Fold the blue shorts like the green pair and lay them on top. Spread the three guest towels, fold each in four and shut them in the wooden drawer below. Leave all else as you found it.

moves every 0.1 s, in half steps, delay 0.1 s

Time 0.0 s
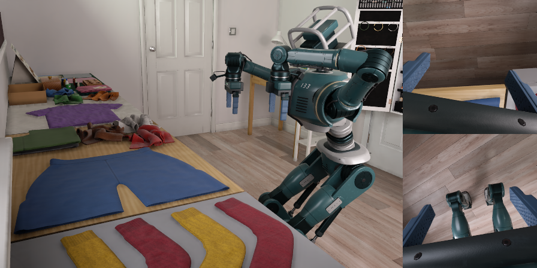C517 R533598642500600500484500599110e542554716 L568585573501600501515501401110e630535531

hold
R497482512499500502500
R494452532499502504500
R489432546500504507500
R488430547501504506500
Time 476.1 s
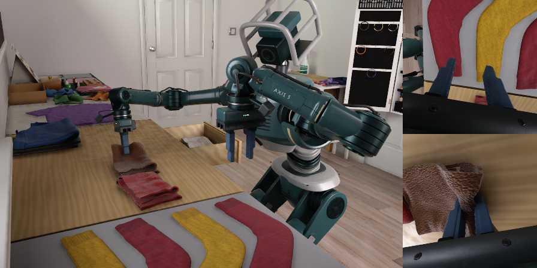C517 R428623574510597478458525587013e468586644 L522582462500600500408500461041e586559437

R500464500e500462500 L500464500e500462500
R500462500e500462500 L500462500e500462500
R500462500e500462500 L500462500e500462500
R500462500e500462500 L500462500e500462500
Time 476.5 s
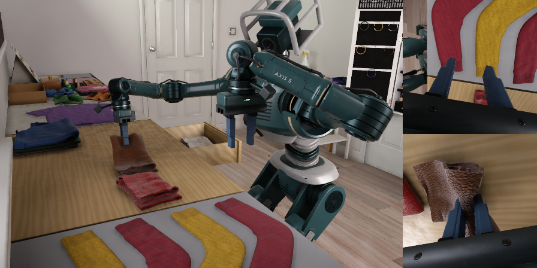C517 R428614574510597478458525587013e468578644 L522574462500600500408500461041e586550437

R500464500e500462500 L500464500e500462500
R499464502e500462500 L500464500e500462500
R499464502e500462500 L500464500e500464500
R500462500e500462500 L500464500e500462500
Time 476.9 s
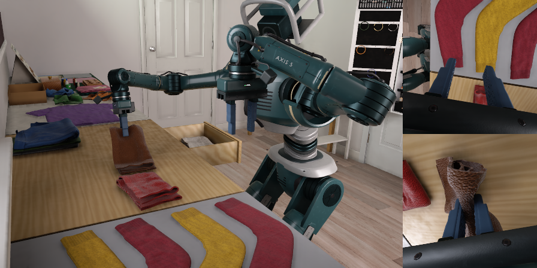C517 R428606574510597478458525587013e468569644 L522565462500600500408500461041e586541437

R500460500e500460500 L500462500e500460500
R500468500e500462500 L500468500e503462499
R500480500e502472501 L500478500e503470499
R500492500
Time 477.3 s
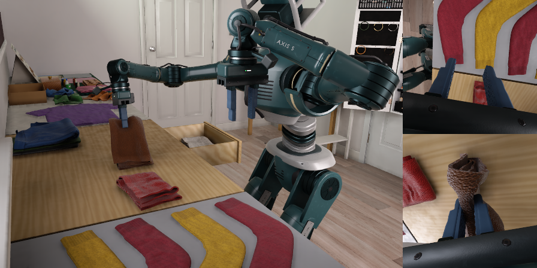C517 R428597574510597478458525587013e468561644 L522557462500600500408500461041e586533437

hold
hold
hold
hold
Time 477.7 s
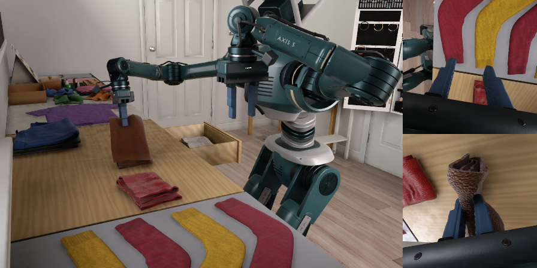C517 R428597574510597478458525587013e468559644 L522556462500600500408500461041e586531437

hold
hold
hold
B500500498
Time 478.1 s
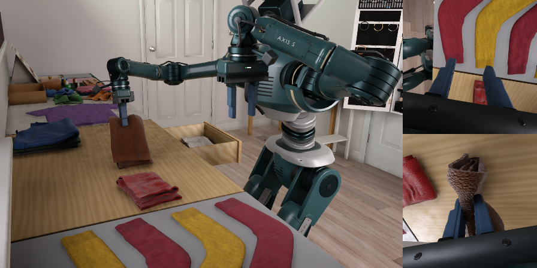C517 R428597574510597478458525587013e468559644 L522556462500600500408500461041e586531437

B500500488
B499500471
B499500455
B499500445
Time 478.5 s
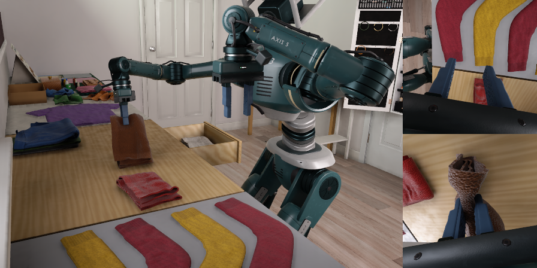C517 R428596580509597477462524589013e472559649 L517556464500600500406500465041e581531437

B499500445
B499500453
B499500468
B500500486
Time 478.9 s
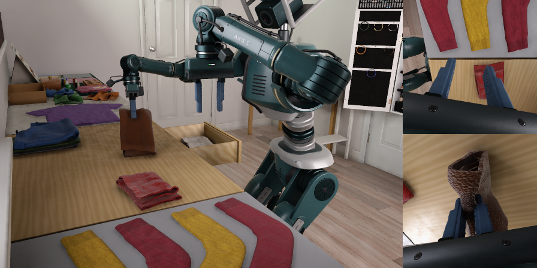C517 R432597604506597476476525594013e486559664 L501556475500600500402500480041e560531438

hold
hold
hold
hold
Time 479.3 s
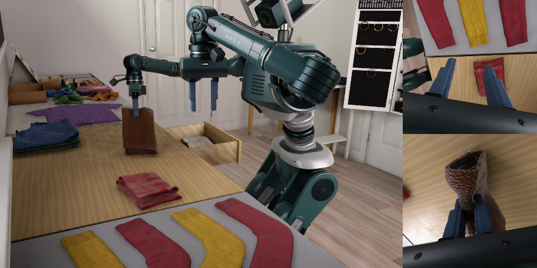C517 R433597607505597476478525594013e488559666 L499556476500600500401500483041e557531438

hold
hold
hold
R503492521504498501500
R504486541508496503500
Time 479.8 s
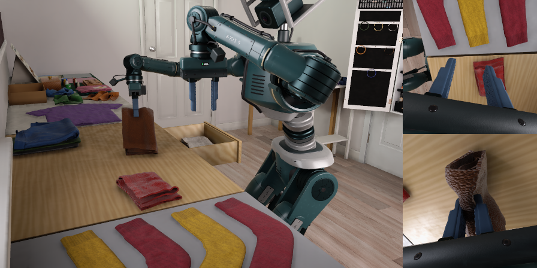C517 R433596607505597476478524595013e488559666 L499556477500600500401500483041e557531438

R507484550509494504500
R507484550509494504500
R509484552509496504500
R511486553511496505500
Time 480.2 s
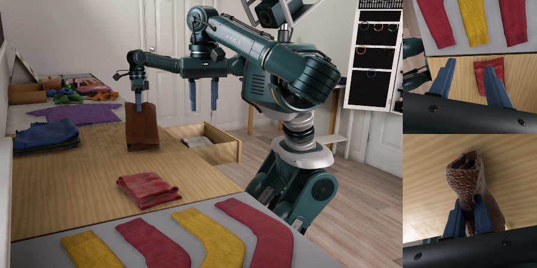C517 R434593618503598483474517595013e491557671 L499556477500600500401500483041e557531438

R511488553511494505500
R512490554511494502500
R514492555511494502500
R514494555509494504500
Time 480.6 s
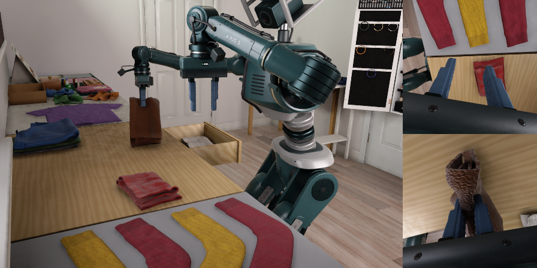C517 R437591630500600490469509595013e496555677 L499556477500600500401500483041e557531438

R516496556509496504500
R519498558509496504500
R521498562509496504500
R524498566509496504500
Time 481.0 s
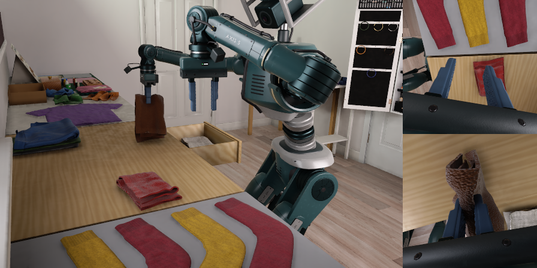C517 R440590643497600497466502594013e502554684 L499556477500600500401500483041e557531438

R529500569511496502500
R532500571511498502500
R535500574509498504500
R539500576509496504500
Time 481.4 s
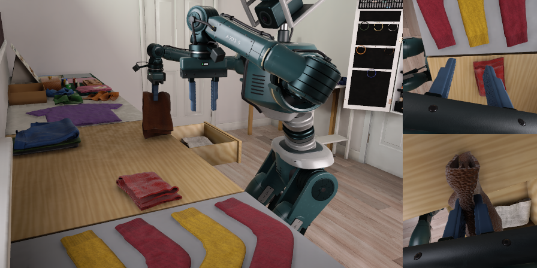C517 R446590659494600504464494593013e512552692 L499556477500600500401500483041e557531438

R539500576508496503500
R538500577509498501500
R538500573511498502500
R538500573509498504500
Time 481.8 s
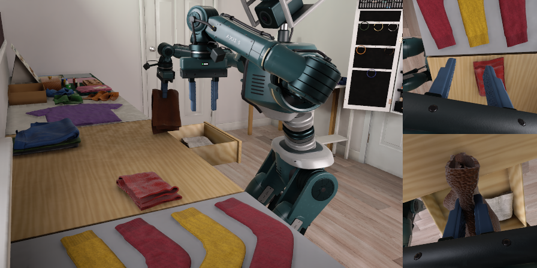C517 R455590676492599510462488592013e526548699 L499556477500600500401500483041e557531438

R536500572509496504500
R535502566509496504500
R533502563509498504500
R529502558509498504500
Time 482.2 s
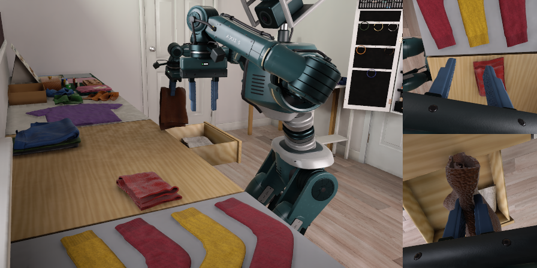C517 R463591691489598517461480590013e540543702 L499556477500600500401500483041e557531438

R525502550509496504500e538492504
R521502545509496504500
R515504539508498503500
R512510532508500503500
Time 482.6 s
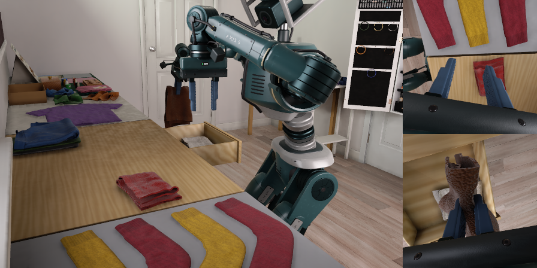C517 R468591702485596523459473587013e549540703 L499556477500600500401500483041e557531438

R509520530508500503500
R508530527507500504500
R508540524507500504500
R507544522507500504500
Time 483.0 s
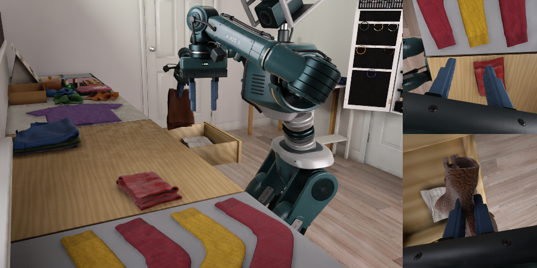C517 R470597708483595527460468586013e553538703 L499556477500600500401500483041e557531438

R504546519507500504500
R505546515505500503500
R502542508504500505500
R499536504504500505500
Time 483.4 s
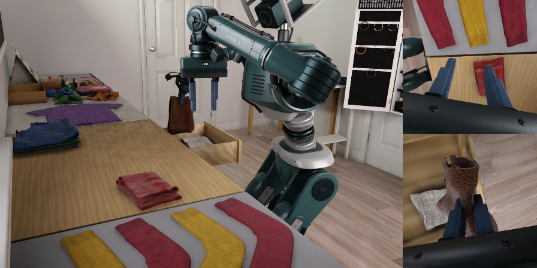C517 R471607712480593531461464585013e554537703 L499556477500600500401500483041e557531438

R499534502504500505500
R499532502
R499530502502500504500
R497528501
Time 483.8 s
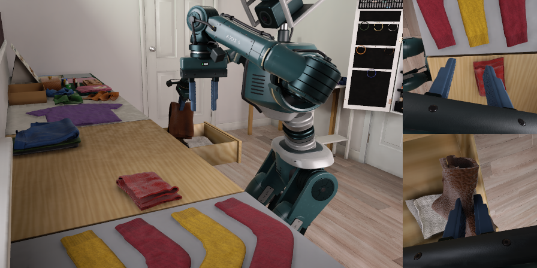C517 R470615713478592533463461584013e553537703 L499556477500600500401500483041e557531438

R496530499502500504500
R493528500501500506500
R493526500501500506500
R494524498502500504500
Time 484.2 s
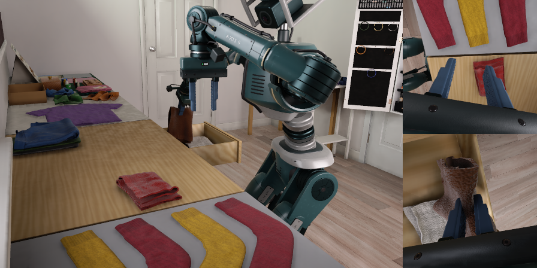C517 R469621713475591533464459584013e551538703 L499556477500600500401500483041e557531438

R496516499
R498504499502500501500
hold
hold
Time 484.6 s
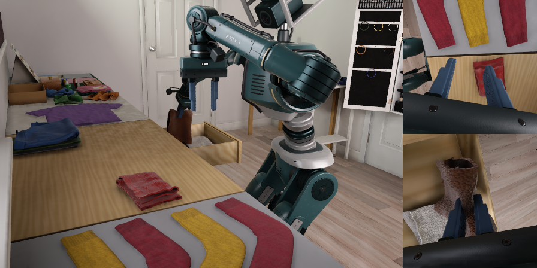C517 R468624712473590534465458583013e549539703 L499556477500600500401500483041e557531438

hold
hold
hold
hold
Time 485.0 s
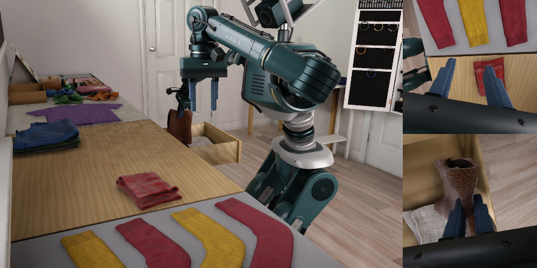C517 R468624712473590534465458583013e549539703 L499556477500600500401500483041e557531438

hold
hold
hold
hold
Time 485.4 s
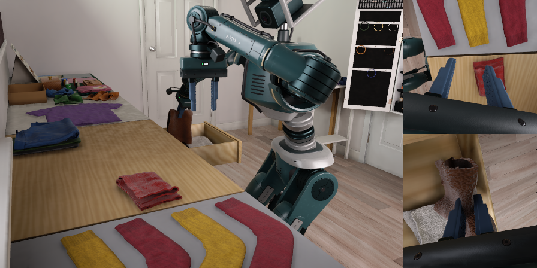C517 R468624712473590534465458583013e549539703 L499556477500600500401500483041e557531438

hold
hold
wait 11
R489500517502500501500
R477500531503502502500
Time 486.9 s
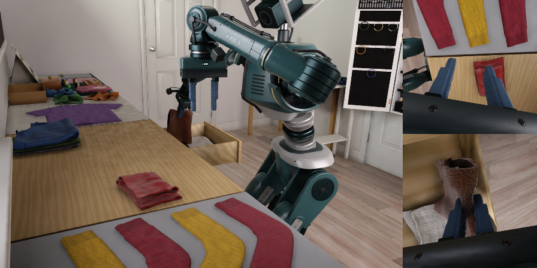C517 R468624713473590535465458583013e549539703 L499556477500600500401500483041e557531438

R475500534505502503500
R479500529
R486498522505500503500
R491500513505500503500
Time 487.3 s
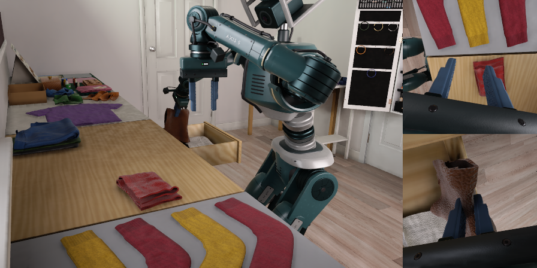C517 R463624719472589537466455583013e546541703 L499556477500600500401500483041e557531438

R494506506
R494510501503500502500
R497518498504502501500
R499522497504500501500
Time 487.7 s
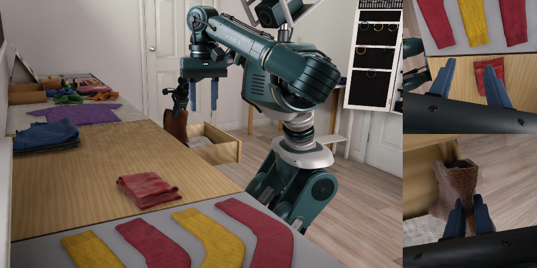C517 R462626720471587539467452581013e545542703 L499556477500600500401500483041e557531438

R498526499503500502500
R498526499503500502500
R499524497503500502500
R501520496503500502500
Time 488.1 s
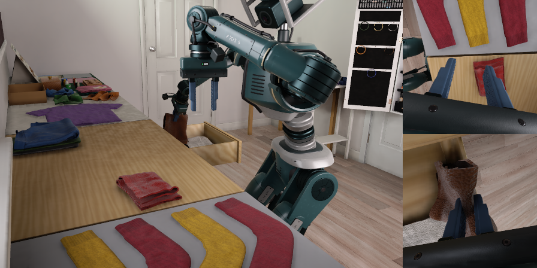C517 R461632720470586541467450580013e542543703 L499556477500600500401500483041e557531438

R503516492503500502500
R503512488
R507510483503502502500
R510510478
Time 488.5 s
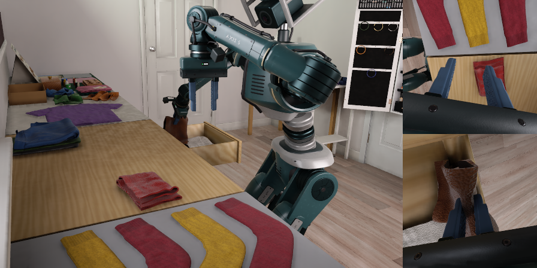C517 R462635718469585543468448580013e541544703 L499556477500600500401500483041e557531438

R512508474503500499500
R512508474503500499500
R509508475503500502500
R511510476
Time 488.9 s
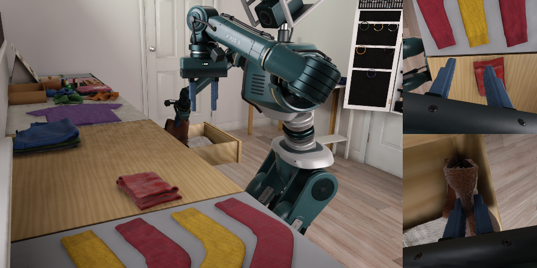C517 R465637712469584545469447579013e540545702 L499556477500600500401500483041e557531438

R511510476
R508510477
R508510477
R510510478
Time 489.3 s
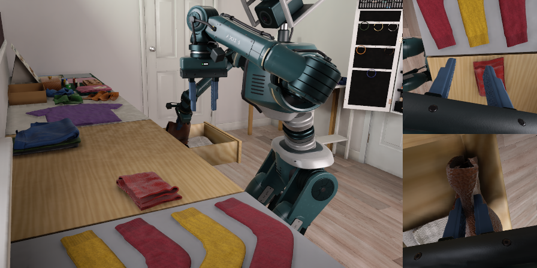C517 R467639707468583545469446578013e540545702 L499556477500600500401500483041e557531438

R510510478
R507510478
R507510478
R509508479
